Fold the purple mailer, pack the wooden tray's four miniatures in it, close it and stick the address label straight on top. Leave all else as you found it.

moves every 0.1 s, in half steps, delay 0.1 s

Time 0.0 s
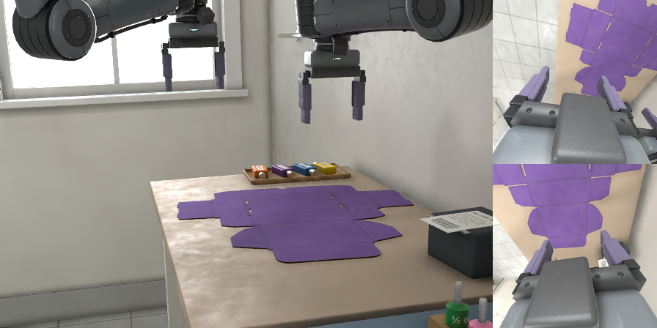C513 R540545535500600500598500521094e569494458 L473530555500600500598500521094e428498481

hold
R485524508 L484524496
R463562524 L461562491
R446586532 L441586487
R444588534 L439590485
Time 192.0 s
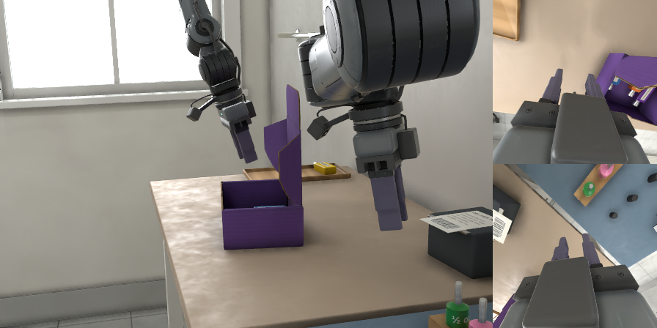C513 R547567442516598493459501409030e526501361 L501573587527596508530500405046e456438607

L569504599500432500500
L576504591500434502500
L580504590500432502500
L578506590500432502500e525598479
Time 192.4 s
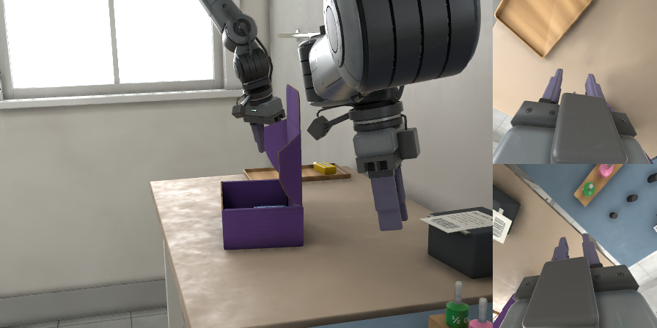C513 R547567442516598493459501409030e526501361 L516573609520596520574499433046e455447606

L577508585498434502500e547600475
L579506586498436502500
L579508584500434502500
L577508582500436502500
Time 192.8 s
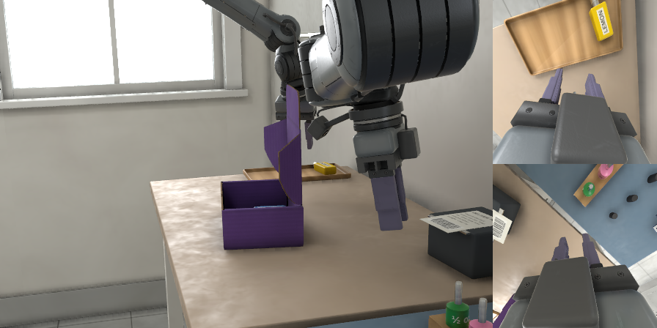C513 R547567442516598493459501409030e526501361 L534575629507596526598499478046e465469601

L568506570500444502500
L557504561502452500500
L548504552502460500500
L527504531500476502500e571502480
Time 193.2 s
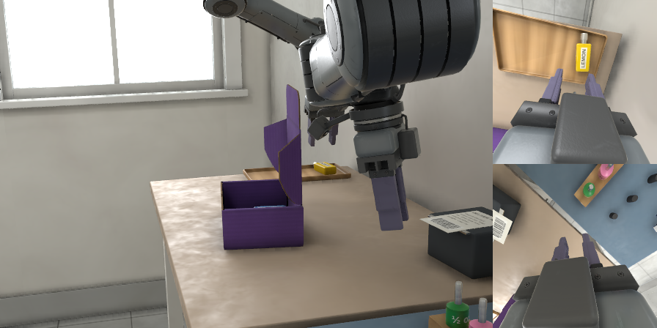C513 R547567442517598493459501409030e526501361 L550576644495597525597499522046e491480594

Le521504490
hold
L498500504
hold
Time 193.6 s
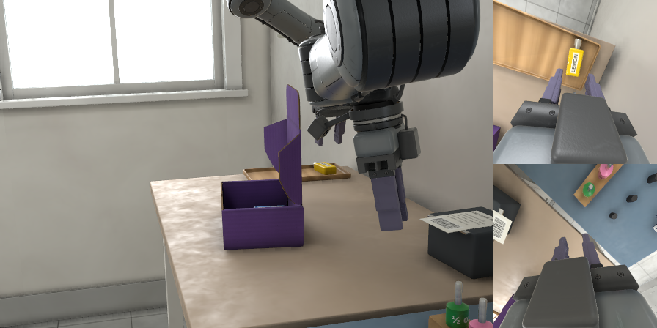C513 R547567442516598493459501409030e526501361 L553576648491597524594500533046e501480591

hold
R500510500e500510500 L500510500e498510502
R500526500e500526500 L500526500e498526502
R500538500e500538500 L500538500e498538502
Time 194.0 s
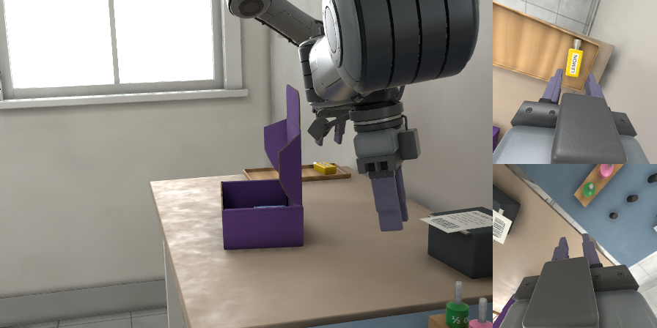C513 R547568442516598493459501409030e526502361 L553577648492597524595500532046e501481591

R500538500e502538498 L500538502e498540502
R500526500e502528498 L500526502e498528502
R500510500e502510500 L500510500
Re500500502
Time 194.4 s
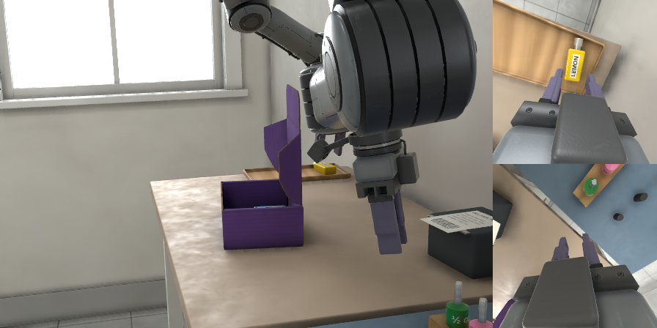C513 R547576442516598493459501409030e526509361 L553585648492597524595500532046e501488591

hold
hold
hold
L500520502
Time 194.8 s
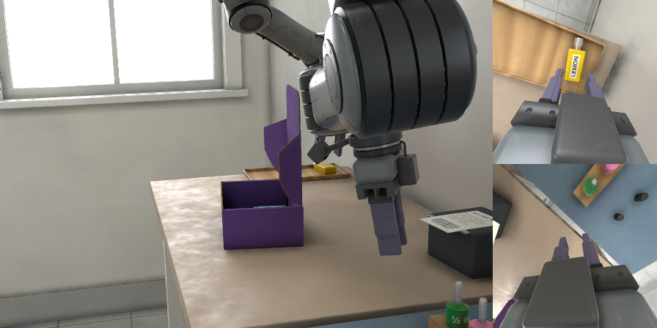C513 R547576442516598493459501409030e526509361 L553585648491597524595500532046e501488591

L498540502502500500500
L500544498
L500538500500500500464
L500524500
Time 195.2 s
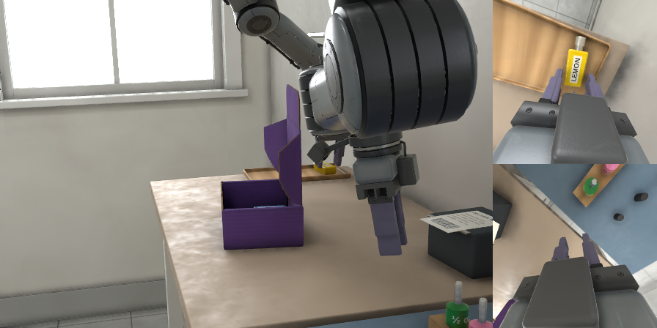C513 R547576442516598493459501409030e526509361 L553593648491597525595500532046e505490589

L500512500
hold
hold
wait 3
L500486500
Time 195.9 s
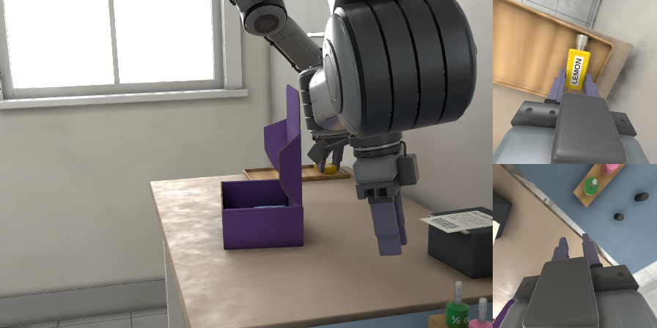C513 R547576442516598493459501409030e526509361 L553595649491597525595500532035e509490587

L498464498
R500500500 L489438491500506498500
L475426477500516500500e401486541
L453446458500530500500e387480537
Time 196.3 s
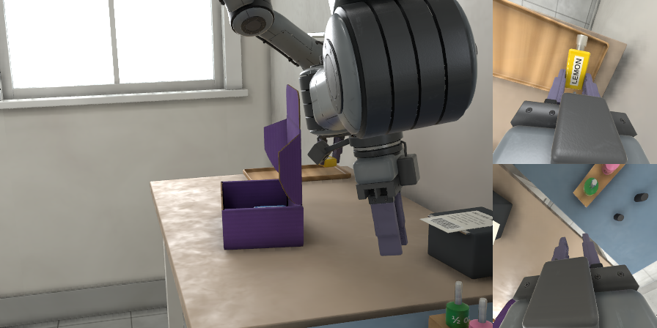C513 R547576442516598493459501409030e526510361 L553587647493596525595499531035e499490591

L437474438500540500500e376476530
L425490421500548500500
L417492414500554500500
L416490412500558500500
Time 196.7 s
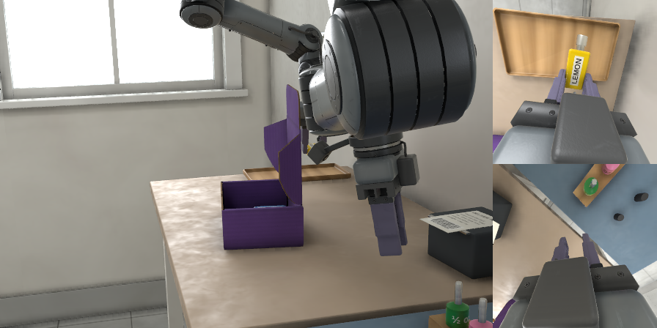C513 R547576442516598493459501409030e526510361 L540580635500596528600499502035e472483598

L416490408500558500500
L416490406500558500500
L414490405500558500500
L414492405498558500500
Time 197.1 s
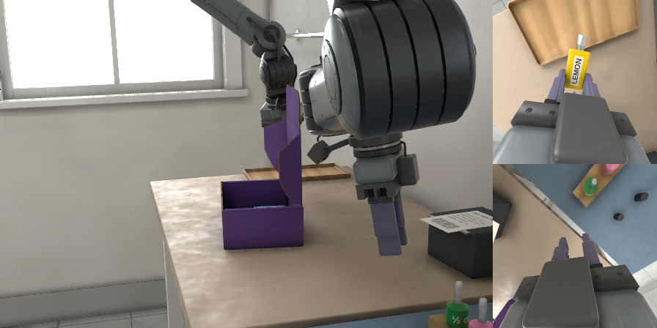C513 R547576442516598493459501409030e526510361 L521577615512596526591500459035e455460605

L414492405498558500500
Re500500500 L416490410500556498500e521440509
L414488409502556498500
L414488409502556498500
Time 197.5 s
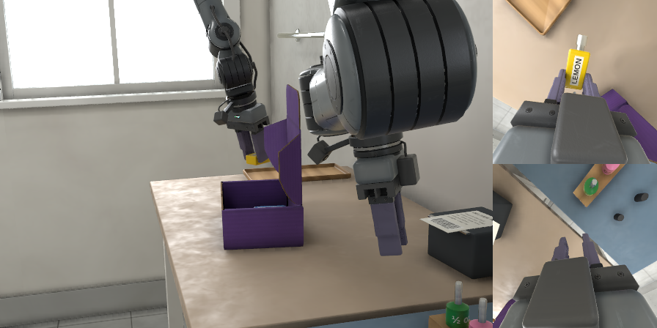C513 R547576442516598493459501409030e526510361 L501575594522596518565499424035e460441609

L414490409500556500500
L418490410500558498500
L422492408502558498500
L456494408502546498500
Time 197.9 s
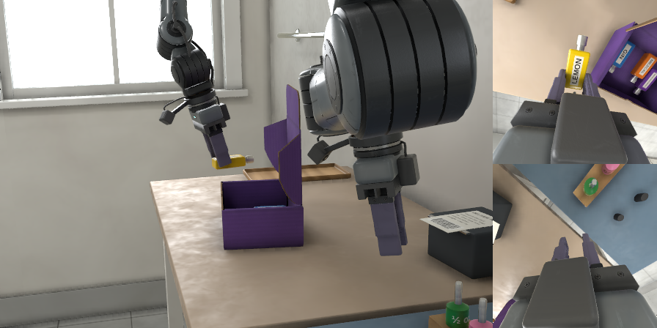C513 R547576442516598493459501409030e526510361 L482573574528596507527500404035e458440609

L512498411500524498500
L559502412500508500500
L581504411
L578508420500502500500
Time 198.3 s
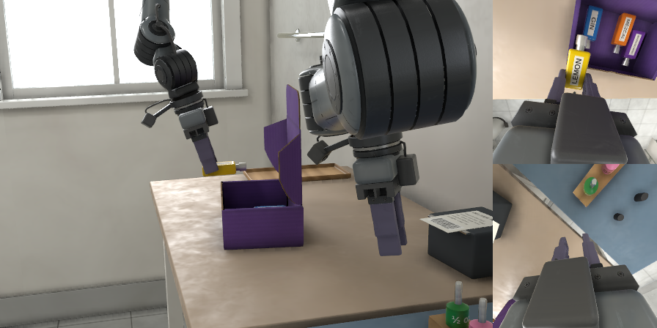C513 R547576442516598493459501409030e526510361 L482572554529596502505500400035e450451605

L561516443e458576459
L538516466
L514508486
hold
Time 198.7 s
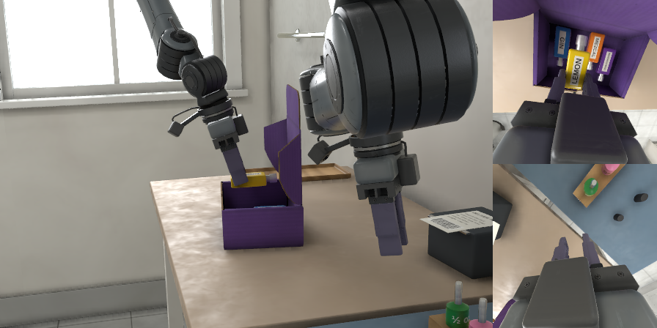C513 R547576441516598493459501409030e526510361 L495575540529596502504500400035e441467597

hold
hold
L498534502
L500566504
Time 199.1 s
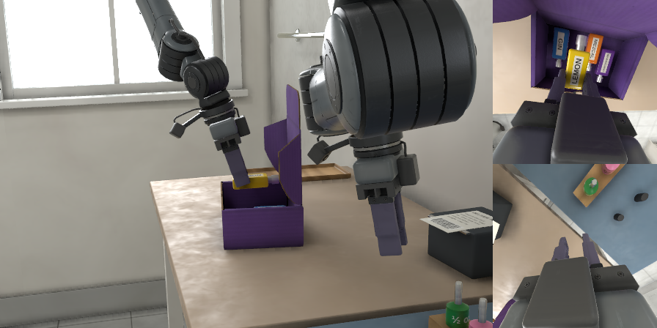C513 R547576442516598493459501409030e526510361 L496575540529596502504500400035e441467597

L500572500
L500566500
L500552502
L500536502500500500510
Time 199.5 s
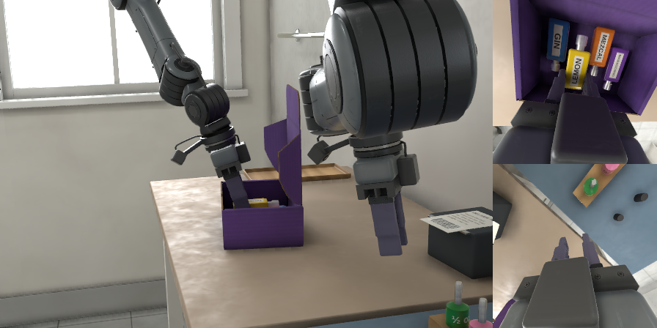C513 R547576442516598493459501409030e526510361 L496590540529596501504500400035e438477591

L500520500500500500506
L500510500
L500504500
hold
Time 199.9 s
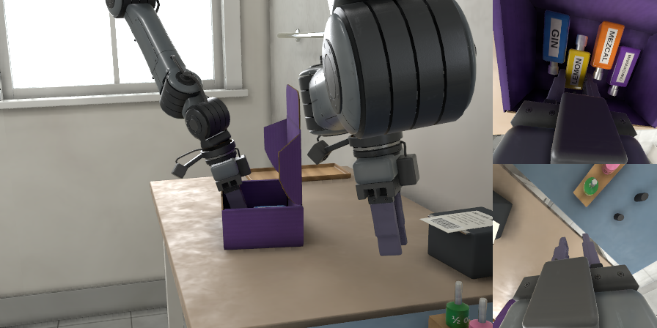C513 R547576442516598493459501409030e526509361 L496596540529596502504500400042e437480588

hold
hold
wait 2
R500496500 L500496500
R500486500e500486500 L500486500e502486500
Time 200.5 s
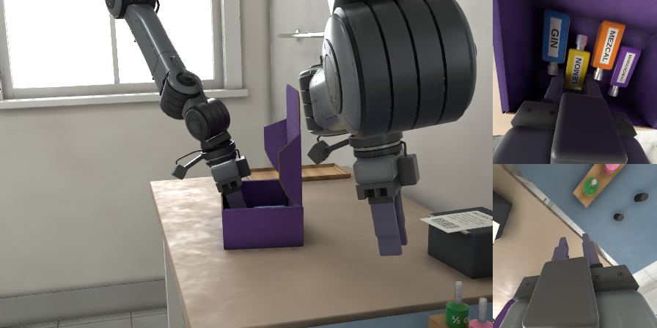C513 R547576442516598493459501409030e526510361 L496596540529596502504500400041e437481588

R500470500e498470502 L500472500e502470500
R500458500e500458500 L500458500e500458500
R500450502e508454497 L500448500e500452504
R500452500e508456497 L500450500e502454504
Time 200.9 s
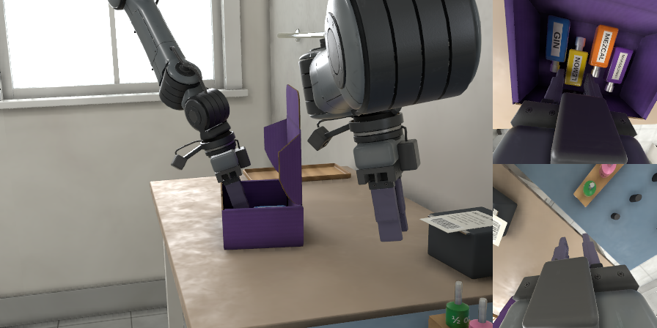C513 R547570442516598493459501409030e527504361 L496590540529596502504500400041e438475589

R500458500e502460500 L500458500e500460500
R500460500e500460500 L500462500e500460500
R500460500e500460500 L500460500e500460500
R500462500e498460500 L500462502e500460500
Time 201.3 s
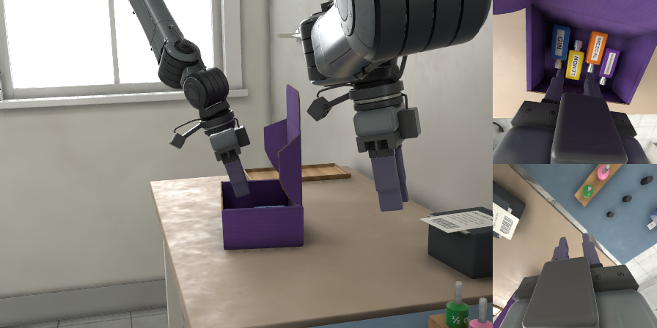C513 R547560442516598493459501409030e528494361 L496579540529596502504500400041e438465589

R500462500e498460500 L500462500e500462500
R500464500e496462502 L500464500e500464498
R500474498e487466505 L500474500e499470494
R500488500e490480503 L500488500
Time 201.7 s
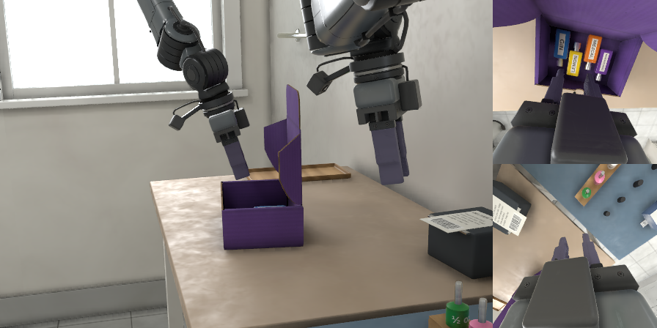C513 R547551442516598493459501409030e527485361 L496571540529596502504500400041e438456589

hold
hold
hold
hold
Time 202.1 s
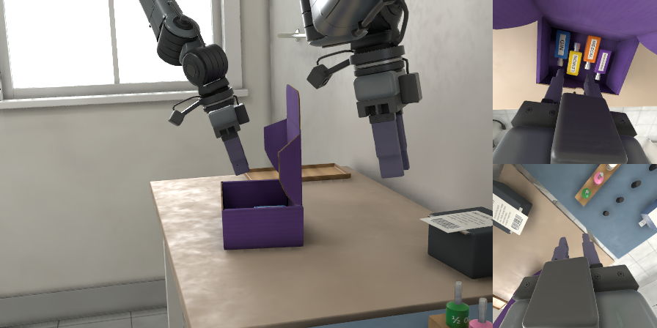C513 R547549442516598493459501409030e526483361 L496569540529596502504500400041e438454588

hold
B496502500
B488507501
B478513502
B468518503
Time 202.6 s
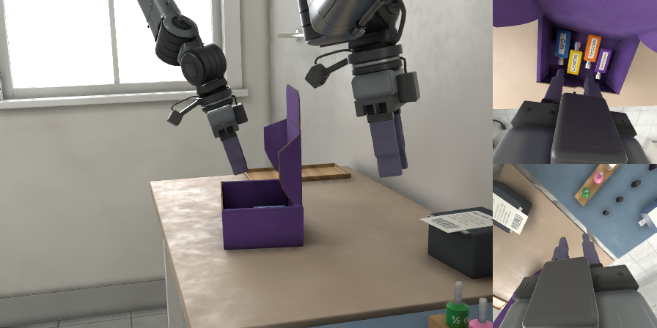C513 R546549442517598493459501409030e523483362 L494569540529596502504500400041e435454589

B461521504
B455525505
B449528505
B445530506
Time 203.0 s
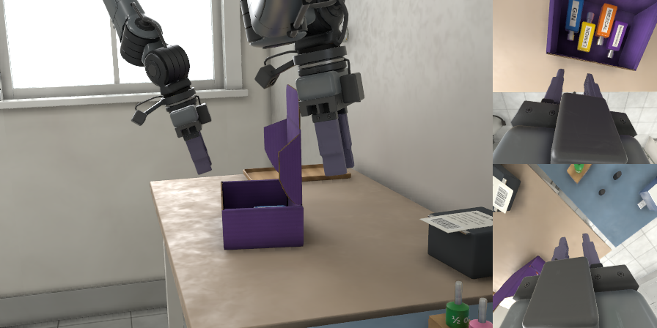C513 R527549447517598493460501408030e506483366 L474569545529596502506500400041e415454592

B444531506
B444531506
B445531505
B447529505
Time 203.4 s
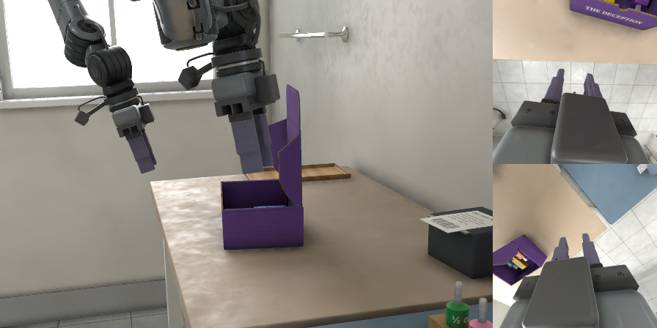C513 R499549454517598494461501408030e480483373 L444569551529596503507500400041e385454597

B451527505
B458523504
B465520503
B473515503
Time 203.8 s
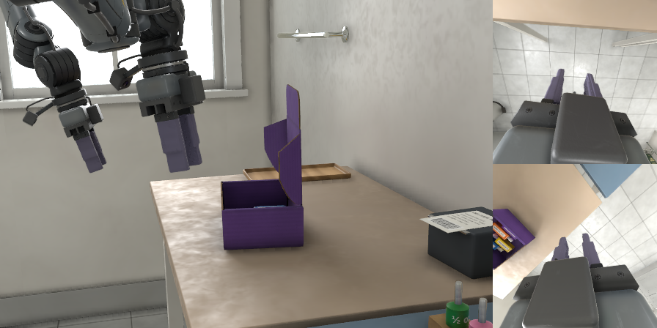C513 R474549460517598494463501407030e457483378 L418569555529596503509500400041e358454601

B481510502
B491505501
hold
hold
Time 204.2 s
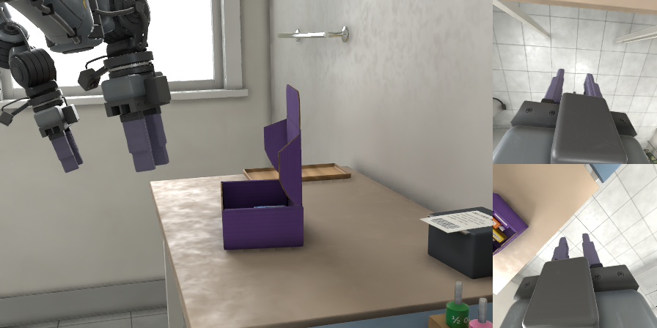C513 R464549462517598494463501407030e448483380 L407569557529596503509500400041e347454602

hold
hold
hold
R500500500
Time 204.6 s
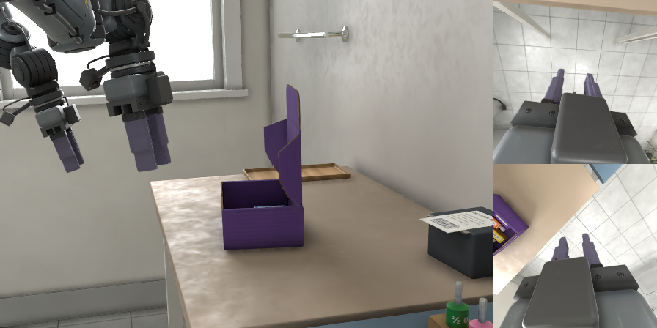C513 R465549462517598494463501407030e448483380 L408569557529596503509500400041e348454602

hold
hold
hold
R532486540500494500470 L553504508498502502521
R561472582500486502500 L607510517496502504500
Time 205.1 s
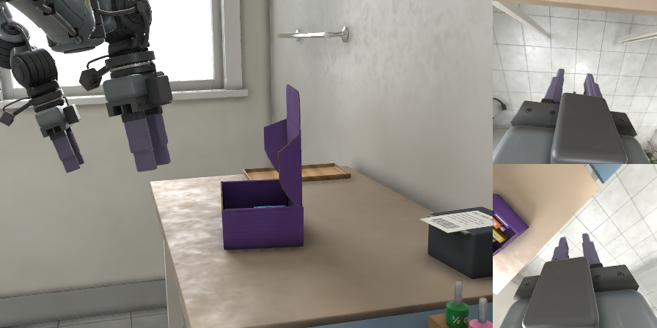C513 R465549462517598494463501407030e448483380 L408569557529596503510500400041e348454602

R579466600500484502500 L634510526496502504500
R571466595500484502500 L624510521496504504500
R570466593500484502500 L621510518496504504500
R572466593502486502500 L624510521494504503500
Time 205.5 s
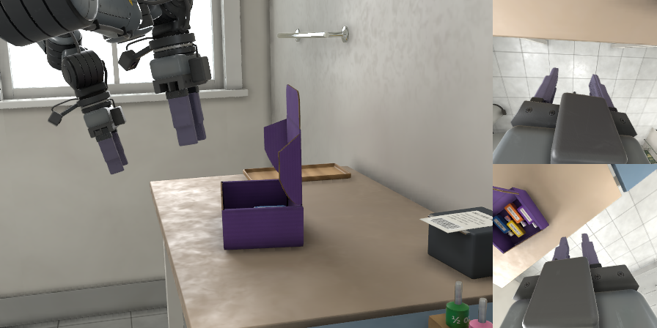C513 R479543481516599496474500403020e451491399 L434572561527596500507498400062e358465600

R572468593502486502500 L624510521494504503500
R570468593500484500500 L621510518495504505500
R571466595500484500500 L621510518495504505500e605544476
R573466595502484502500 L624510521496504504500e613532477
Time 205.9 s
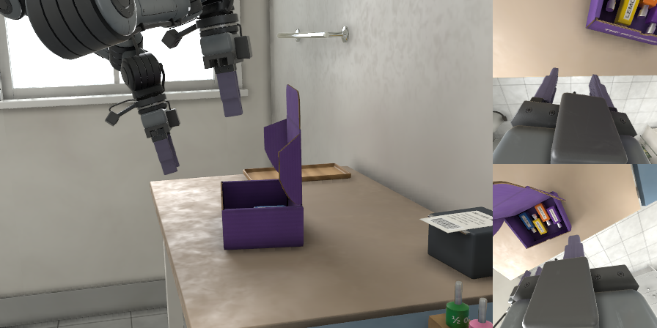C513 R495535502515599497486500401000e456495422 L461574565524597495505494400062e376478594

R569468595502486502500 L622510520496504504500
R570468593500486500500 L613510517496502504500
R572466591500484500500 L569504510496502502500
R564468586502486502500
